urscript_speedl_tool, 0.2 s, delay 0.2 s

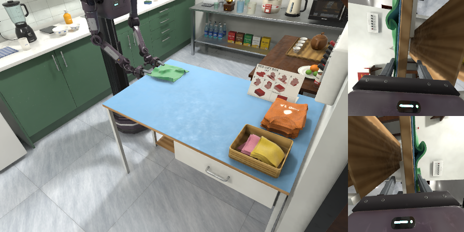R -259 963 1714, 88 10 -46, 8 -99 -6, 59. L -155 963 1848, 67 10 -73, -9 99 6, 58. Base. Camera 1739, -4 63 77, 100 6 0

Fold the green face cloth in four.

speedl(in_tool([-0.022, -0.001, -0.045, 0.00, 0.07, 0.03]), a=5) # right
rq_move(121) # right
speedl(in_tool([-0.019, 0.009, -0.048, 0.01, 0.05, -0.03]), a=5) # left
rq_move(123) # left
set_base([0.000, 0.000, 0.00])
